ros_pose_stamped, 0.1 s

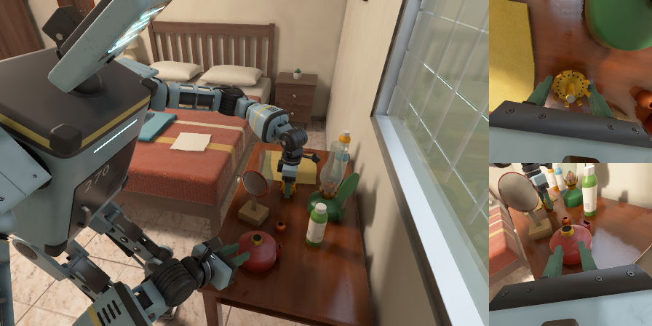R 498 -65 86, 47 79 -40, 86 -51 1, 30. L 592 292 34, 1 -2 -100, 0 -100 2, 66. Base. Camera 619 -508 683, -20 80 -56, 97 24 0
right_pose: {position: {x: 0.4981, y: -0.0655, z: 0.0860}, orientation: {x: -0.724, y: -0.417, z: -0.478, w: 0.271}}
right_gripper: {position: 0.0298}
left_pose: {position: {x: 0.5917, y: 0.2921, z: 0.0338}, orientation: {x: 1.000, y: -0.001, z: 0.004, w: 0.008}}
left_gripper: {position: 0.0656}
base: {forward: 0.0000, left: 0.0000, turn_left: 0.000}

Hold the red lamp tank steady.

left_pose: {position: {x: 0.5917, y: 0.2921, z: 0.0393}, orientation: {x: 1.000, y: -0.001, z: 0.005, w: 0.009}}
left_gripper: {position: 0.0557}
